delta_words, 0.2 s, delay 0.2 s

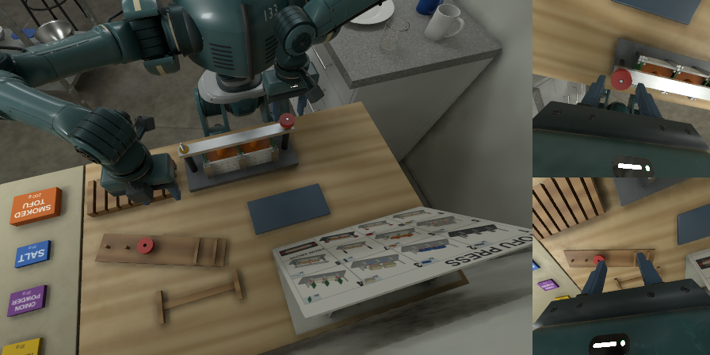R -220 494 207, 0 100 0, 99 0 17, 54. L 51 496 429, 2 100 -1, -96 2 -28, 54. Base. Camera 669, 0 89 45, 100 1 0

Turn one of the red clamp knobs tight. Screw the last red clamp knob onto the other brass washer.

R left 70 down 62 near 57 cw 2 L right 0 tipaway 0 B500500500
